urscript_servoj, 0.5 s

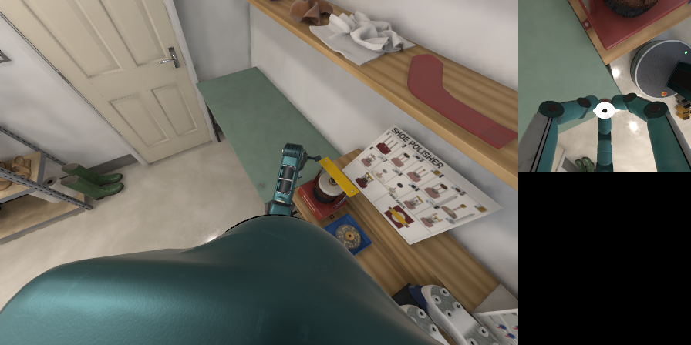R joints -1 19 95 -11 -75 -164, 548 -15 218, 1 0 -100, -96 28 -1, 20, tips 0 -18 152, 17 10 152, -16 9 152. Torso joints 830. Camera 95 19 929, 49 14 -86, 27 -96 0
servoj([-0.0117, 0.3362, 1.6552, -0.1947, -1.3138, -2.8628])
rq_move(220)
set_thumb([0.000, -0.018, 0.152])
set_index([0.017, 0.010, 0.152])
set_middle([-0.016, 0.009, 0.152])
set_torso([0.830])

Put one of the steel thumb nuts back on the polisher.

servoj([0.1360, 0.5441, 1.6832, -0.1405, -1.5422, -2.9717])
rq_move(245)
set_thumb([0.000, -0.005, 0.146])
set_index([-0.001, -0.001, 0.142])
set_middle([0.000, 0.000, 0.143])
